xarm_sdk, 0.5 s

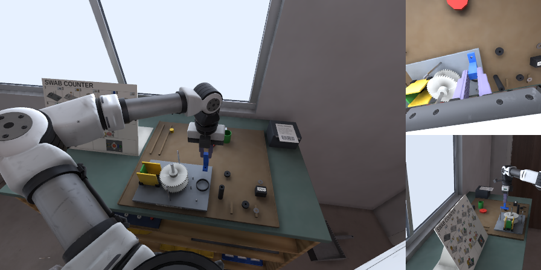R 619 -176 128, 0 -1 -100, -47 -88 0, 17. Base. Head -20 43. Camera 248 -28 596, 68 -25 -69, -34 -94 0
arm.set_servo_cartesian([618.8, -175.6, 127.6, 179.8, -0.3, -27.9])
arm.set_gripper_position(129)
base.move(0.0, 0.0, 0.0)
head.move(-20.0, 43.4)

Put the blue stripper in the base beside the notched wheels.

arm.set_servo_cartesian([585.1, -108.2, 110.9, 179.8, 0.0, -27.9])
arm.set_gripper_position(4)
base.move(-0.1, -0.1, 0.0)
head.move(-20.2, 43.4)
